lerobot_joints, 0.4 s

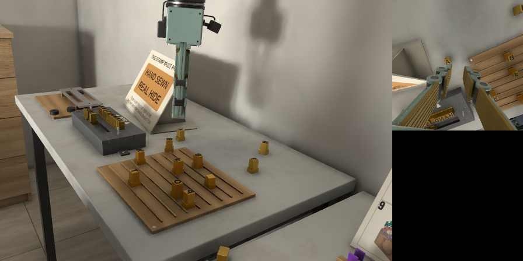R joints -13 52 81 1 47 44, 914 207 98, -2 1 -100, -53 -85 0, 28. Torso joints 148. Camera 450 -512 369, 55 75 -36, 82 -57 6
{"j1.pos": -12.9, "j2.pos": 52.4, "j3.pos": 81.3, "j4.pos": 1.1, "j5.pos": 47.2, "j6.pos": 44.3, "grip.pos": 16, "t1.pos": 148.3}

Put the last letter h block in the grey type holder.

{"j1.pos": -7.1, "j2.pos": 57.7, "j3.pos": 68.8, "j4.pos": 0.1, "j5.pos": 53.4, "j6.pos": 10.0, "grip.pos": 16, "t1.pos": 148.3}
